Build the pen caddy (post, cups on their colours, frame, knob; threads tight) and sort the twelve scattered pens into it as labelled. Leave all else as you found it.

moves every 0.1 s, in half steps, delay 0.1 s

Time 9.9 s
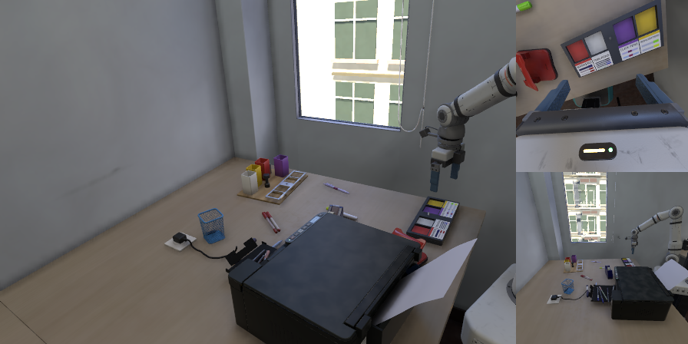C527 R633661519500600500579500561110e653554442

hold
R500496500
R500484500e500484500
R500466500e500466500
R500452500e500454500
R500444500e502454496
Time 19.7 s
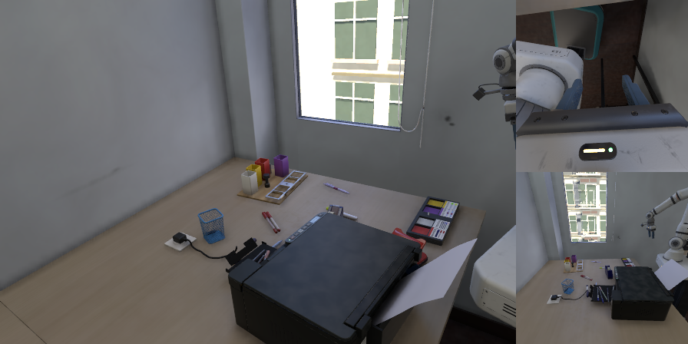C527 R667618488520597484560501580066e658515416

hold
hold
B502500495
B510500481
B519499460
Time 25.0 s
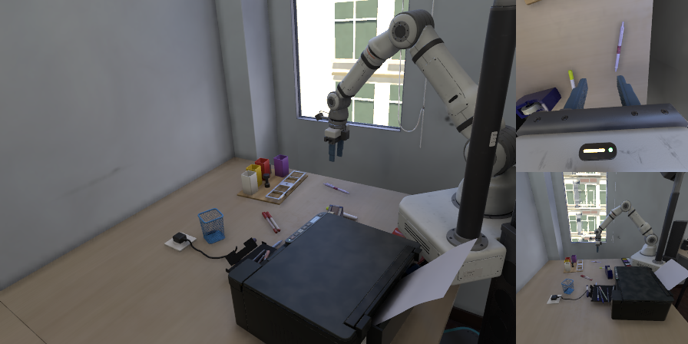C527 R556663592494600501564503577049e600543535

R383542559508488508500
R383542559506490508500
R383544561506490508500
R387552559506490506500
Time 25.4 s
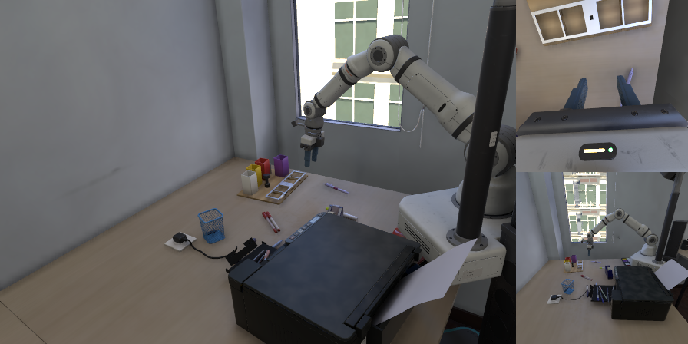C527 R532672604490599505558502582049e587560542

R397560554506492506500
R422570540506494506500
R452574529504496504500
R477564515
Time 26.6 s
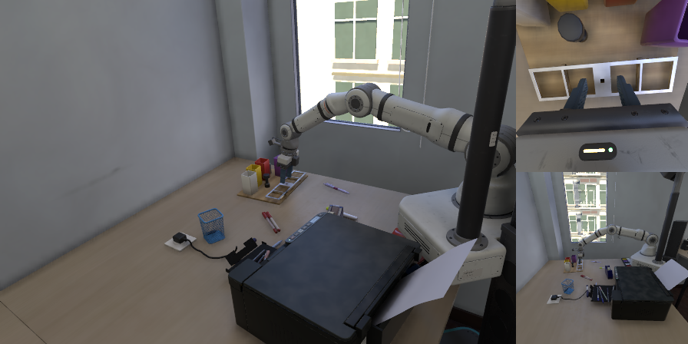C527 R509694616485599509552500586049e574594549

R500510500
R500512500
R500512500
R500512500
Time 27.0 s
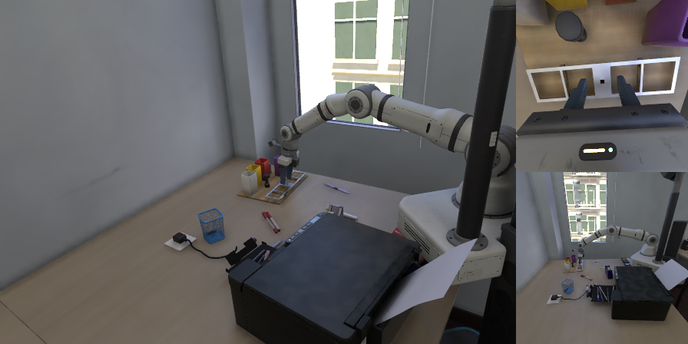C527 R509696616485599509552500586049e574595550

R500510500
R500510500
R500510500
R500510500
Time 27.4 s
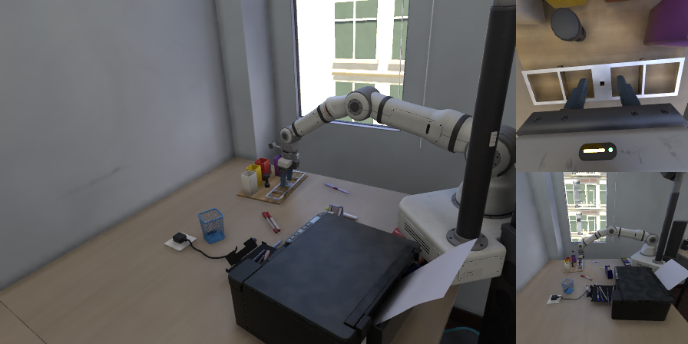C527 R509698616485599509552500586049e574597550

R500510500
R500510500
R500510500
R500510500
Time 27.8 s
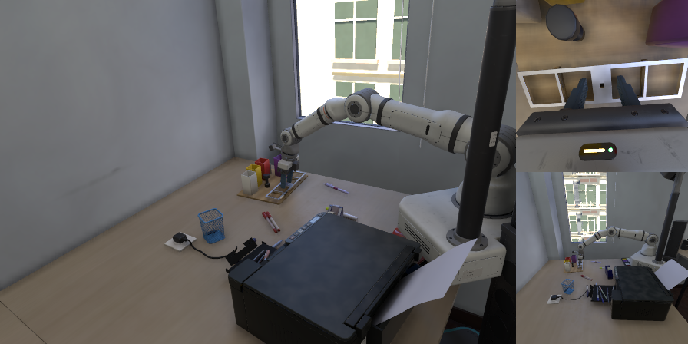C527 R509701616485599509552500586049e574599550

R500510500
R500510500
R500500500
hold
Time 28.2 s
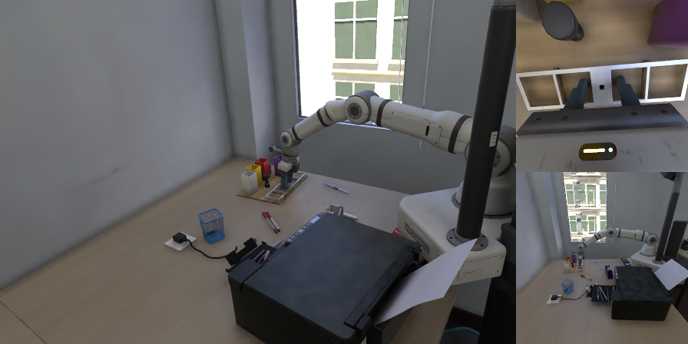C527 R509702616485598509552500586049e573600550

hold
hold
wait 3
R500498498500502500478
hold
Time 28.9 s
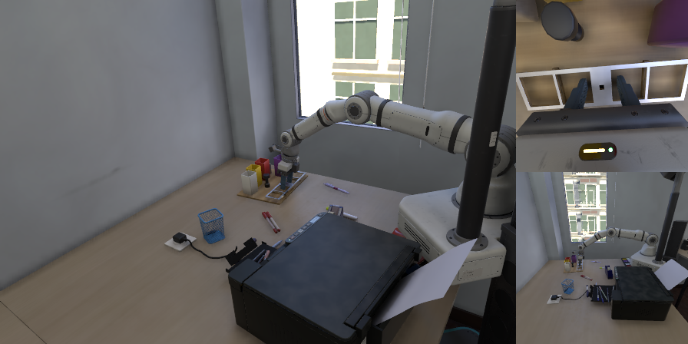C527 R509702616485599509552500586049e573600550

R500498500
hold
hold
hold
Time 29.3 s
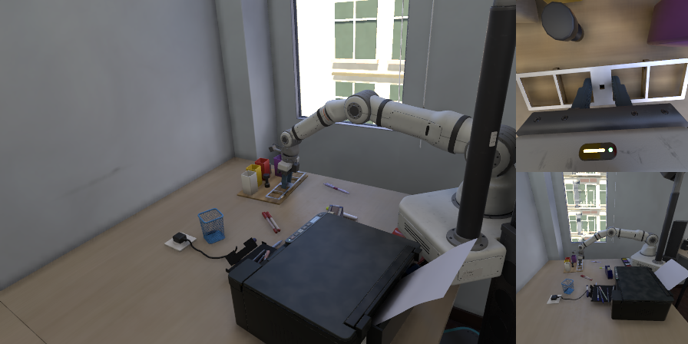C527 R509702616485599509552500585031e573600550

hold
R500500500500500500495
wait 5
R500480500
R502460498
R506438492
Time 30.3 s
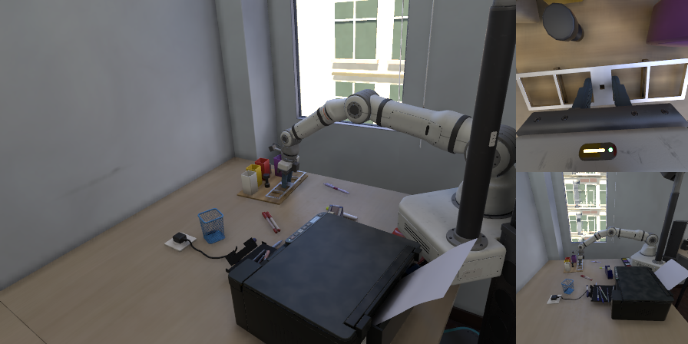C527 R509700616485599509552500585031e573599550

R513436479
R526446458
R540466436
R548486421
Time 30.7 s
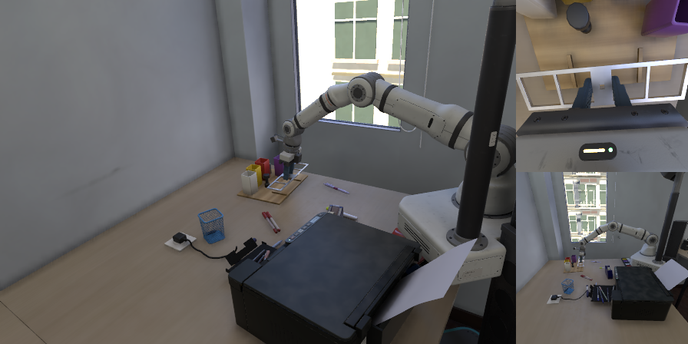C527 R513689610485598509552500585031e575585547

R549498417500500500500
R551508417
R551514419
R550526421
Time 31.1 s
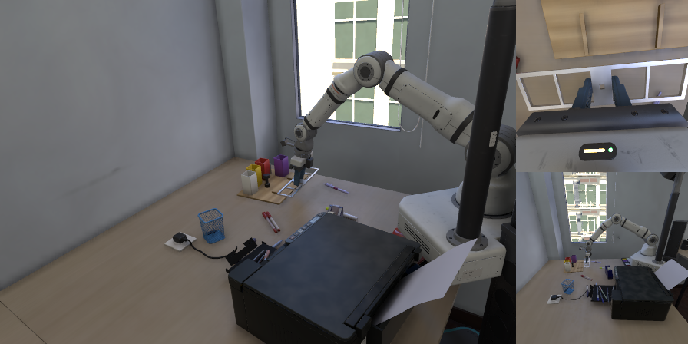C527 R523689593485598510552500585031e579568541

R544536427
R533546448
R520548469
R509544487
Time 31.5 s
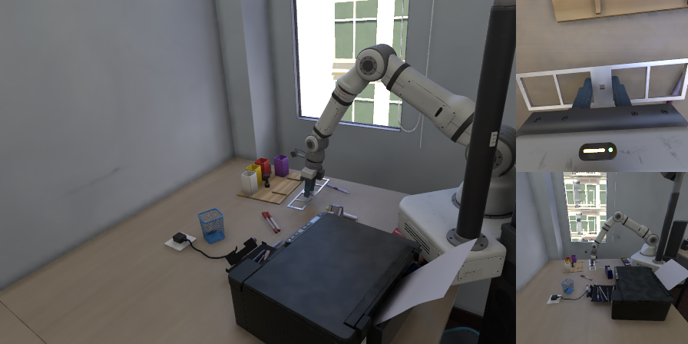C527 R530696581485598510552500585031e579563537

R502534496
R500518500
hold
hold
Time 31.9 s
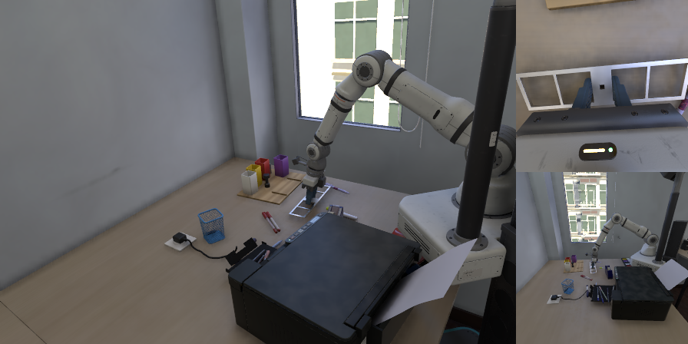C527 R531703580485598509552500585031e577567538

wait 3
R500502500
R498506500
R498510500
R500510500
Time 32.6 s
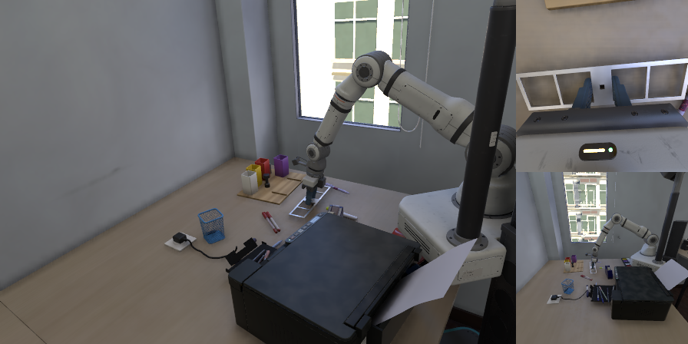C527 R531703580485598509552500585031e577568539

R500510500
R500498500
hold
hold
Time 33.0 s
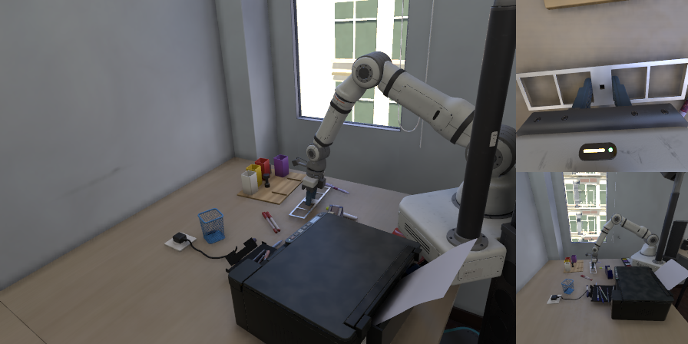C527 R531704580485598509552500585031e577568539

hold
hold
hold
R502500500500500500517
hold
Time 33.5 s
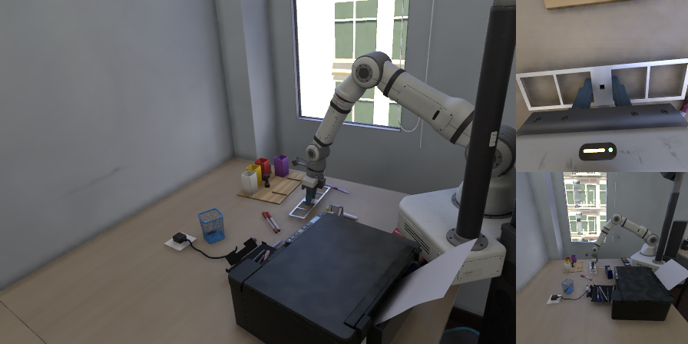C527 R531704580485598509552500585031e577568539

hold
hold
hold
hold
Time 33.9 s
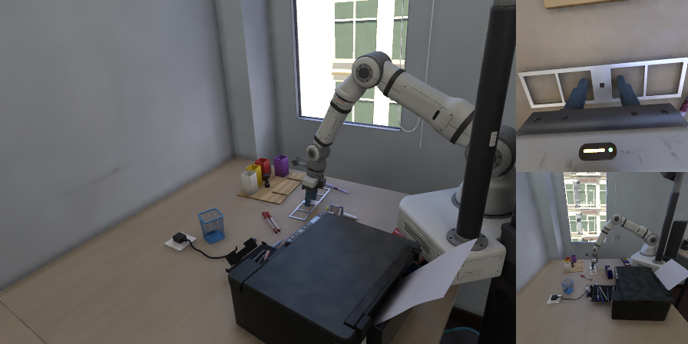C527 R531704580485598509552500585048e577568539

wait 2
R500478498
R498456500500500502496
R490432507502500504500
R479424519504500506500
R452422543507500510500
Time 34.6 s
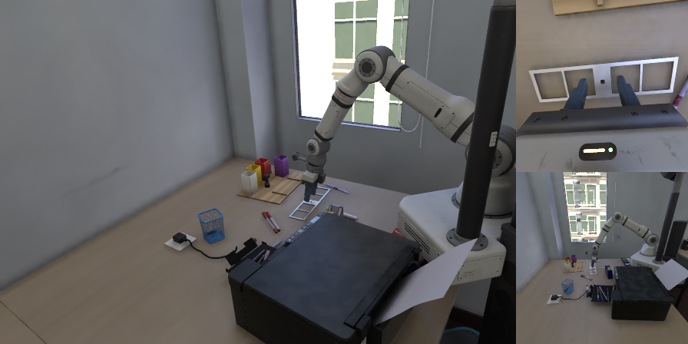C527 R530696580484598510552500585048e579563537

R428428564509500514500
R410438579509498518500
R403448584511498519500
R401454586511500519500
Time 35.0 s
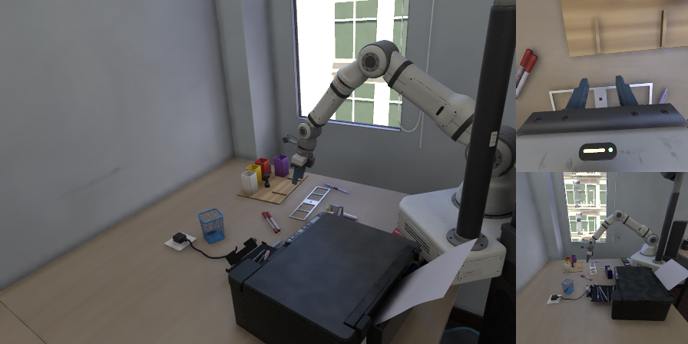C527 R517682592476596515552500585044e580561536

R401456586511500519500
R401464588511500519500
R407476585511500517500
R426510566509500514500
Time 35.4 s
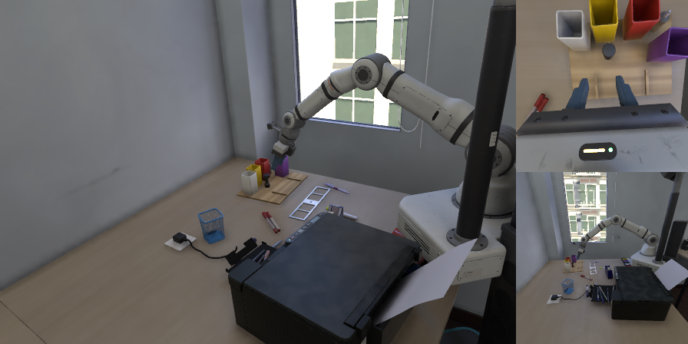C527 R497673609463591522552500586044e576572541

R448538545507500510500
R473550524504500506500
R491540511
R500522502
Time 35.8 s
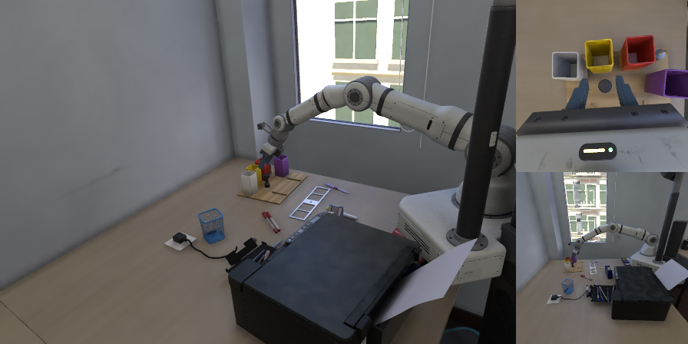C527 R486678620458587525551500586044e572589545

hold
hold
R502518502
R502536504
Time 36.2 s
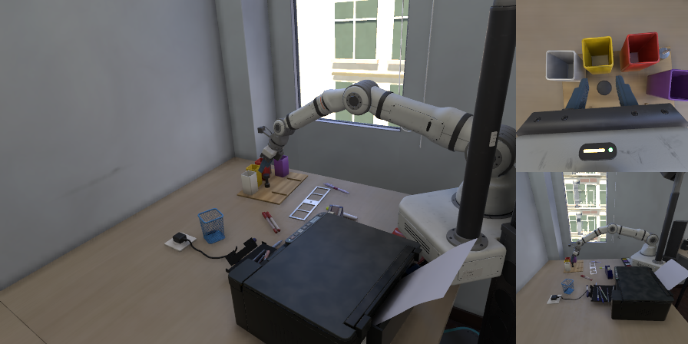C527 R486681620457587526552500586044e571590546

R502552504
R500550502
R500544500
R500532500
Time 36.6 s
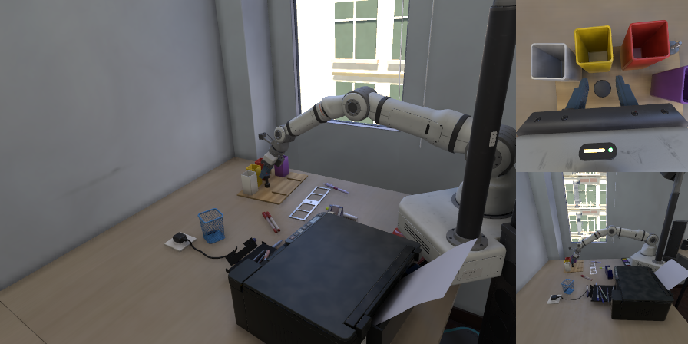C527 R486690620457587526552500586044e571597547

R500518500
hold
R500500500
R500500498500500500481
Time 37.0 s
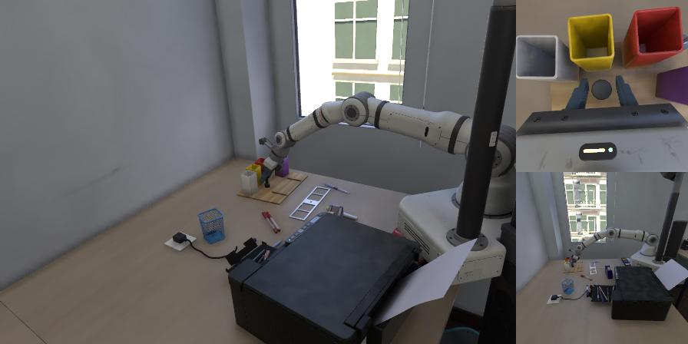C527 R486694621457587526552500586044e570600547

hold
hold
hold
hold
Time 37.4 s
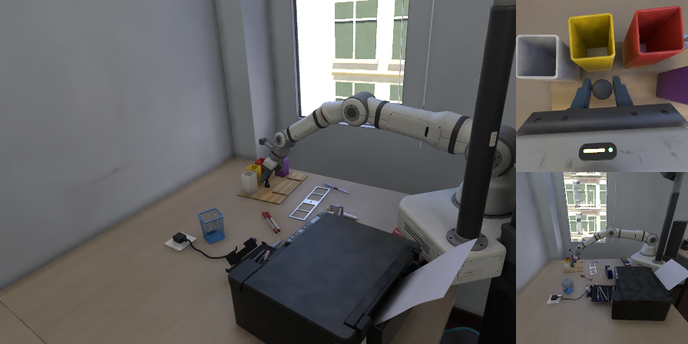C527 R486694620457587526552500586030e570600547

hold
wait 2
R502478500
R504454498
R514432491500494500500
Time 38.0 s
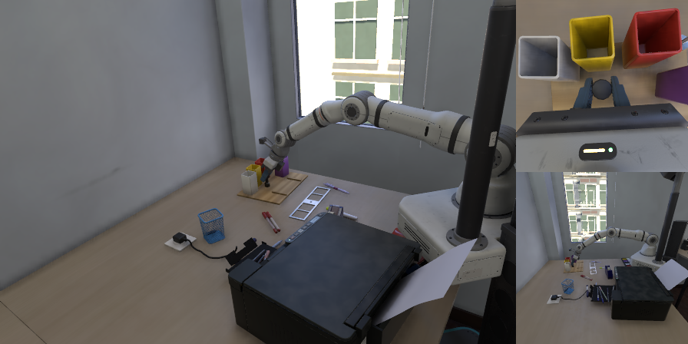C527 R486692621457586526552500586029e570599547

R529430480500486500500
R556444463500474500500
R581464445500466500500
R595482437500460500500
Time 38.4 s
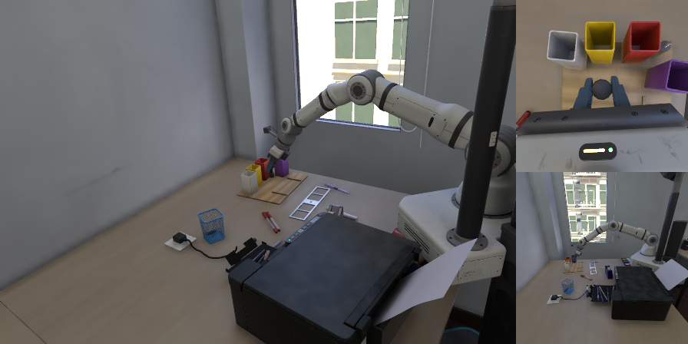C527 R494680615454586521540499591029e575583546

R599492436498456500500
R604500432498450498500
R610502428500446498500
R612502424500444498500
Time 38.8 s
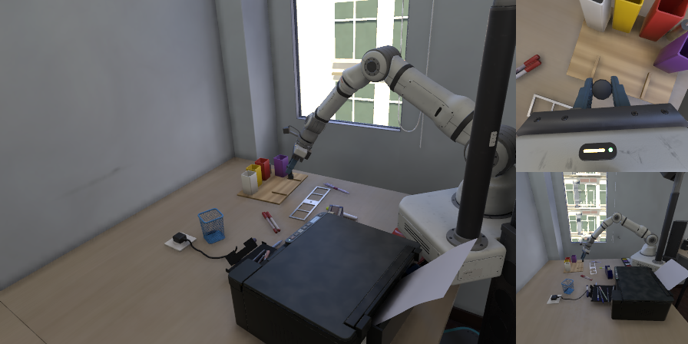C527 R514678602450586506510499599029e585565545

R612502424498442500500
R614504423498444500500
R616506425498446498500
R614516427500450498500
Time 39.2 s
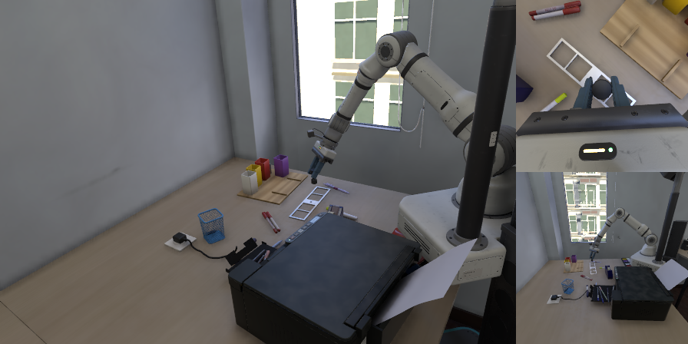C527 R537678586451586486472499596029e596556545

R606530432500456498500
R579548449500466498500
R548558469498476498500
R521556487
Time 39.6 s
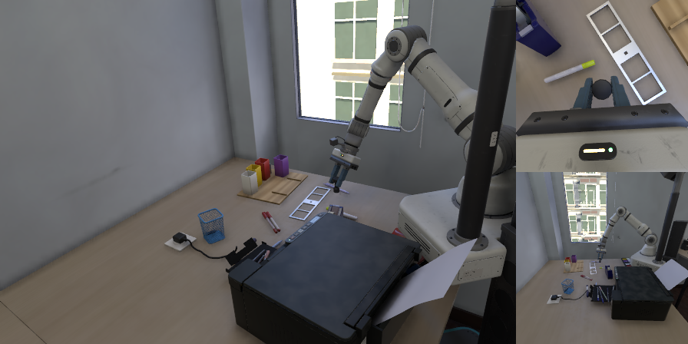C527 R556685574457587474447499585029e603553547

R506544496500496500500
R500522500
R500508500
hold
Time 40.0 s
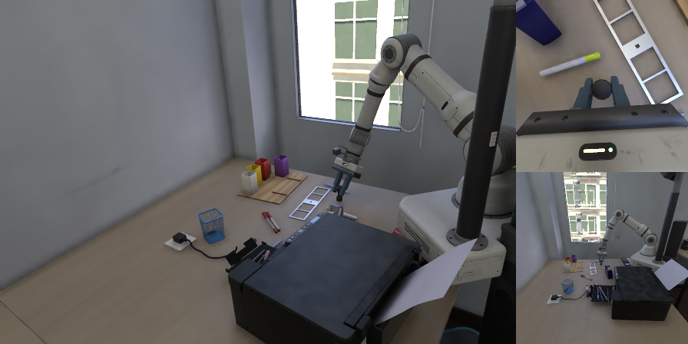C527 R557692573458587472444500583029e602559551

hold
R500502500
R500506500
R500508500
R500510500
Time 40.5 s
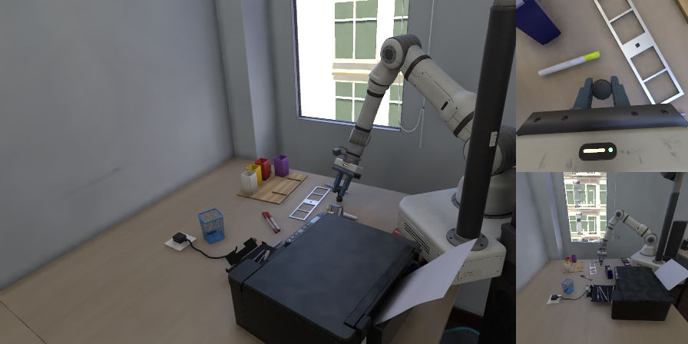C527 R557693573458587472444500583029e602559552

R500510500
R500510500
R500508502
R500508500
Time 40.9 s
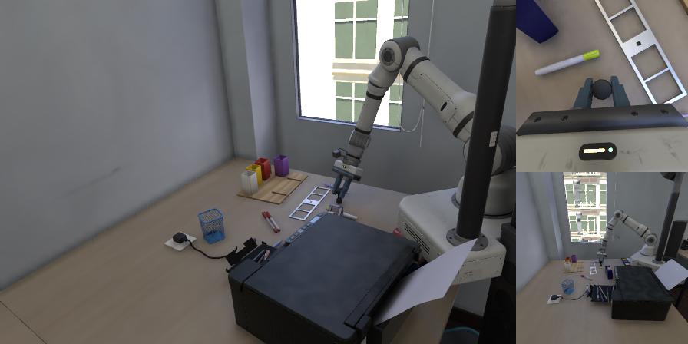C527 R557695573458587472444500583029e601561553

R500508500
R500500500
hold
hold
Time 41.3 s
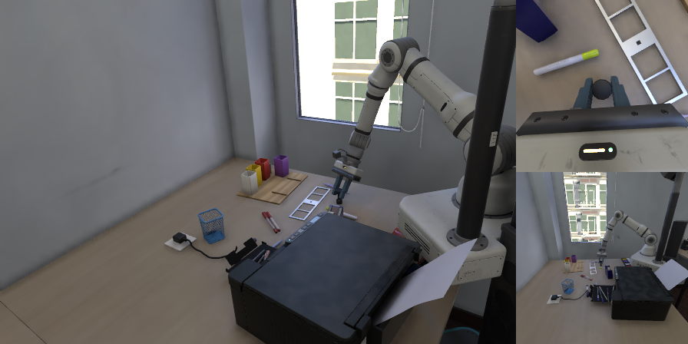C527 R557696574458587472444500583029e601562553

hold
hold
hold
R500500498500500500513
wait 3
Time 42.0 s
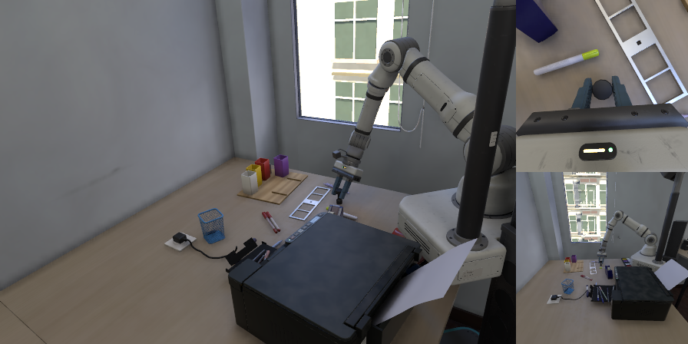C527 R557696573458587472444500583036e601561553

hold
hold
R500478500
R500456500
R502438500
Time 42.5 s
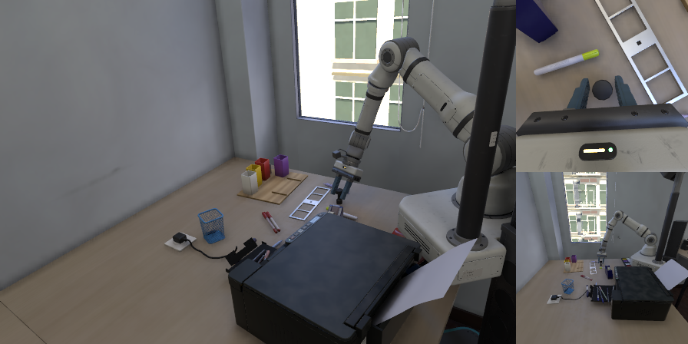C527 R557695573458587472444500583042e601561552

R498434502500502500523
R487430519500510502500
R470428538500522502500
R448436569500534504500
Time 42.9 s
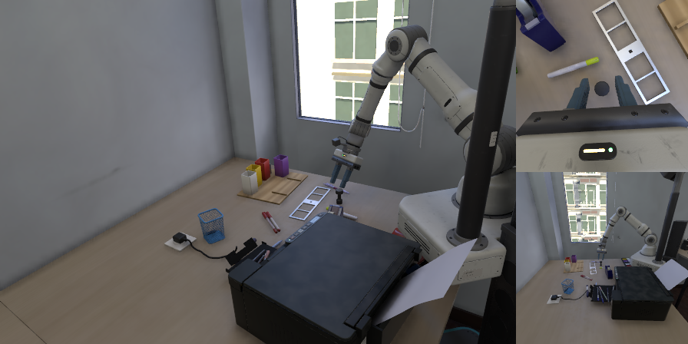C527 R556682575457586474446499584047e604552547

R429448592498544506500
R420464607498550506500
R418472611500556506500
R418474613502560508500
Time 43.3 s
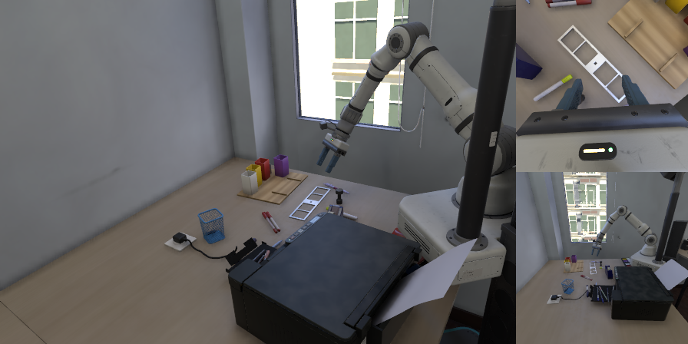C527 R544671592449585486472499596065e603551546

R420474615500562508500
R421474617500562508500
R420476615502560508500
R424478610502558508500
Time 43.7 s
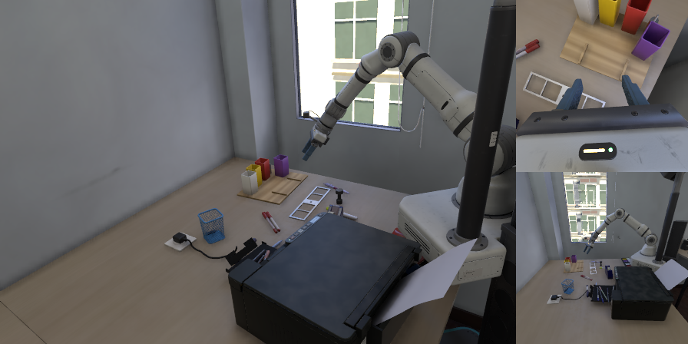C527 R528666615444583509514499599065e598558548

R428480606502554508500
R432488602502548506500
R435502594502542506500
R448528575500534504500
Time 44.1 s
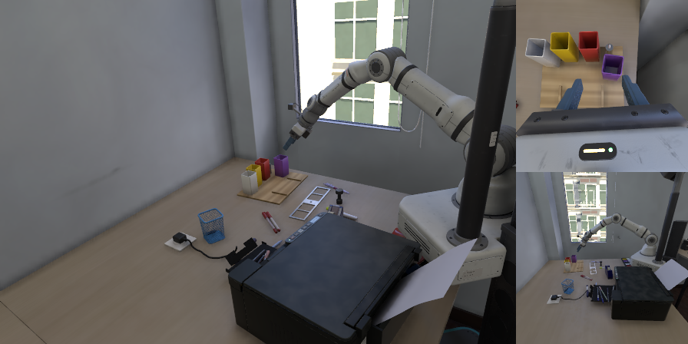C527 R511662639449580532552499585065e588575553

R465550552500524504500
R484554527502514502500
R494542508
R500522500
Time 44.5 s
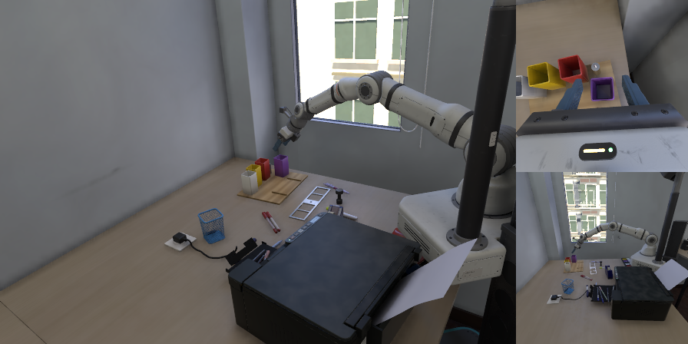C527 R505670648453579539564500577065e584587556

hold
hold
hold
hold
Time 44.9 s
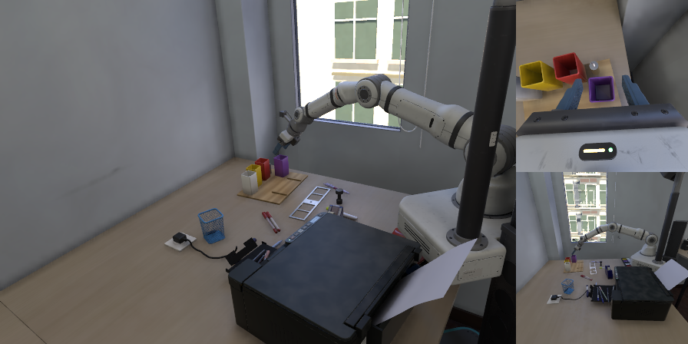C527 R505673648453579540564500576065e583589556

R498516498
R498534496498502500500
R498548494
R500548498
R500542498
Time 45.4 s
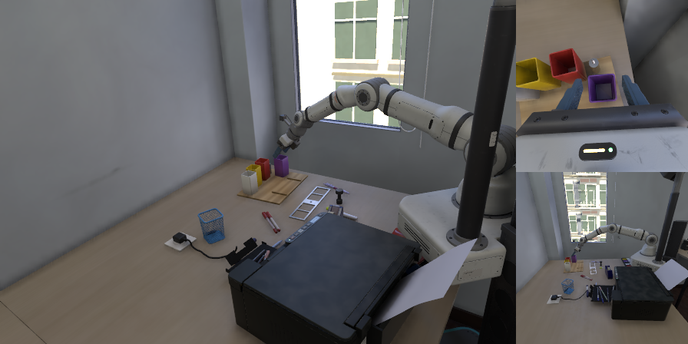C527 R505678647453579540565501576065e583592556

R500530500
R500514500
hold
hold
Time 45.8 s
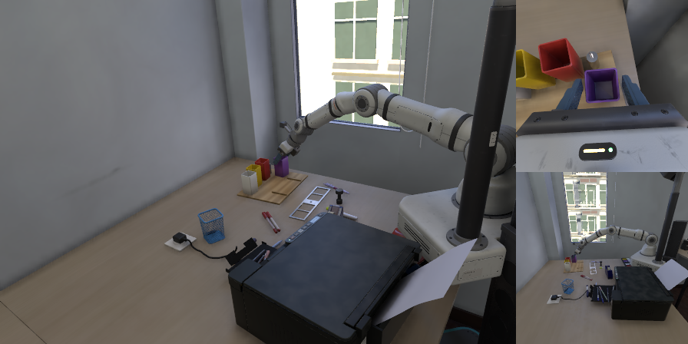C527 R505685647453579540565501576065e582597557

R500500500500500500481
hold
hold
hold
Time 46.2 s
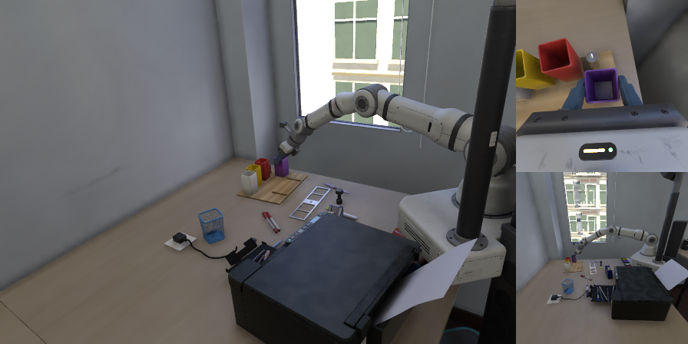C527 R505685647453579540565501576050e582597557

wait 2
R500478498
R504454498
R516432491502492494500
R535432478499484486500
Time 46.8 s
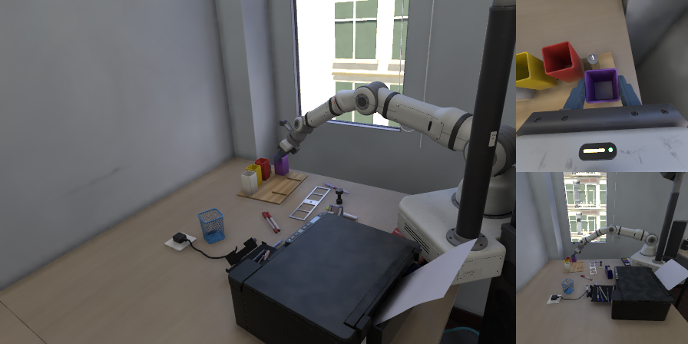C527 R505681647453579540565501576050e582594556

R568446458497470476500
R597468438496460470500
R614488425494448466500
R620498423490442469500
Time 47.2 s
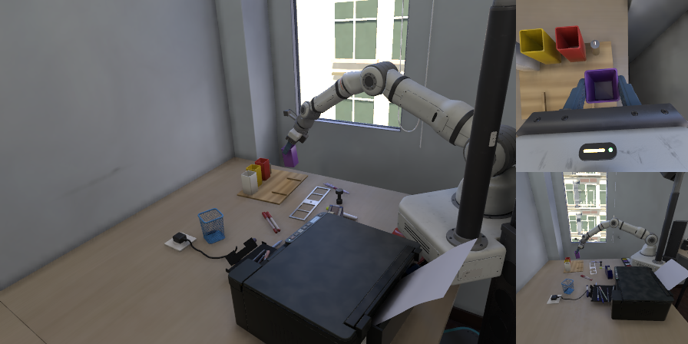C527 R517670640458585531550493587050e588576554

R620506421486434473500
R620506421483430479500
R618506421481428485500
R618504421482426493500
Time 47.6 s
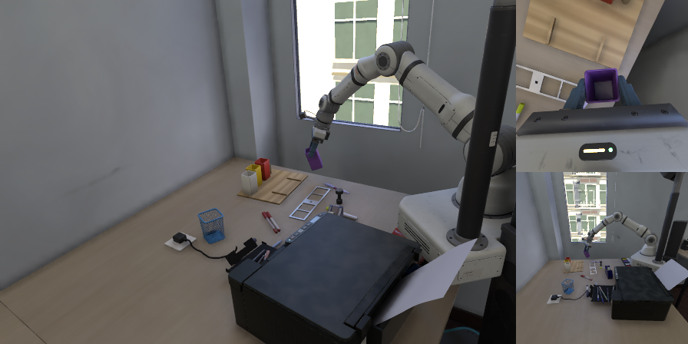C527 R541670624467594507507495600050e598563553

R618504419480426503500
R618500419479428511500
R616500421479434517500
R614504421481438523500
